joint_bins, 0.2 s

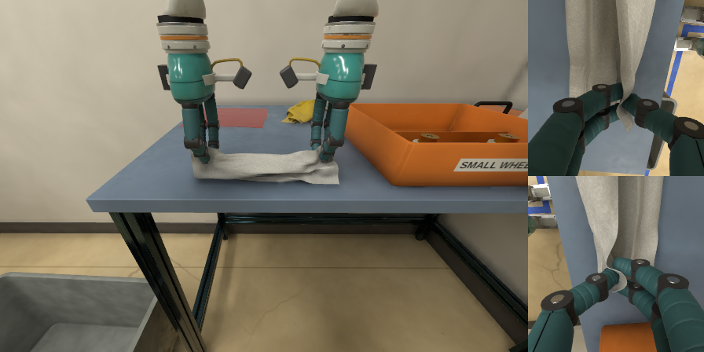R joints 94 45 -86 87 93 -76 62, 509 -106 55, 4 0 -100, 100 -1 4, 0, tips 0 -5 146, 12 5 147, -12 3 148. L joints 113 41 -114 87 -67 57 -123, 509 100 54, 4 0 -100, -100 1 -4, 0, tips 0 15 143, 12 5 145, -12 4 145. Torso joints 482. Base. Head 0 32. Camera 198 0 199, 85 0 -53, 0 -100 0

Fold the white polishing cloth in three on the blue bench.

127 123 130 115 136 122 118 0 128 128 128 128 128 128 128 128 128 123 124 132 114 137 138 116 0 128 128 128 128 128 128 128 128 128 128 128 128 128 128 128
